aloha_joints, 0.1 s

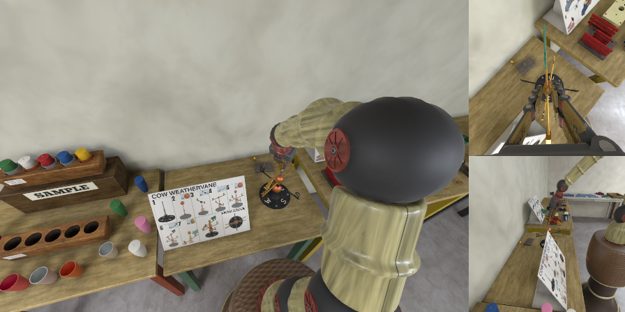R joints 19 -5 26 113 -29 26 -122, 508 -228 1084, 27 -33 -91, -79 -61 -2, 20. Torso joints 250. Base. Camera 48 164 1741, 64 -23 -74, -33 -94 0
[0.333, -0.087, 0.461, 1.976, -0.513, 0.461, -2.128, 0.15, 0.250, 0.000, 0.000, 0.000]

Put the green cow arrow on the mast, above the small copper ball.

[0.380, -0.104, 0.452, 2.035, -0.474, 0.388, -2.290, 0.07, 0.250, 0.000, 0.000, 0.000]
